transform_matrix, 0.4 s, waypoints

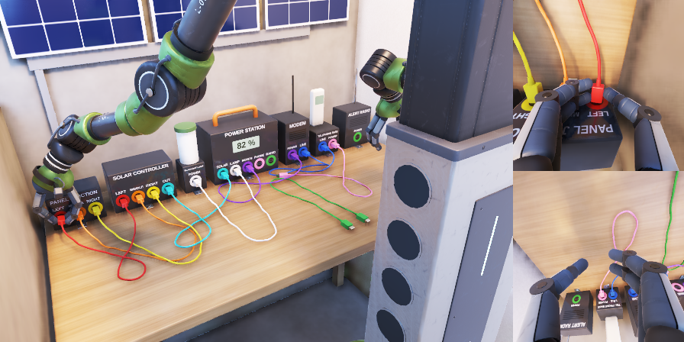R 302 -259 140, 17 -2 -99, 10 100 0, 30, tips 0 -24 145, 12 23 147, -12 23 146. L 550 595 45, 7 10 -99, 2 99 11, 14, tips 0 15 144, 12 -17 146, -12 -17 146. Base. Camera -450 539 584, 80 -41 -45, -48 -88 -4
right matrix: -0.980 0.097 0.171 0.302 0.096 0.995 -0.015 -0.259 -0.172 0.001 -0.985 0.140; gripper: 0.030; thumb: 0.000 -0.024 0.145; index: 0.012 0.023 0.147; middle: -0.012 0.023 0.146
left matrix: -0.998 0.022 0.067 0.550 0.029 0.994 0.104 0.595 -0.064 0.105 -0.992 0.045; gripper: 0.014; thumb: 0.000 0.015 0.144; index: 0.012 -0.017 0.146; middle: -0.012 -0.017 0.146
base: 0.000 0.000 0.000

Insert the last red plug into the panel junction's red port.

right matrix: -0.744 0.575 0.341 0.259 0.622 0.782 0.039 -0.194 -0.244 0.241 -0.939 0.116
left matrix: -0.998 0.020 0.061 0.542 0.026 0.994 0.106 0.592 -0.059 0.107 -0.992 0.058; gripper: 0.028; thumb: 0.000 0.022 0.145; index: 0.012 -0.025 0.146; middle: -0.012 -0.024 0.147
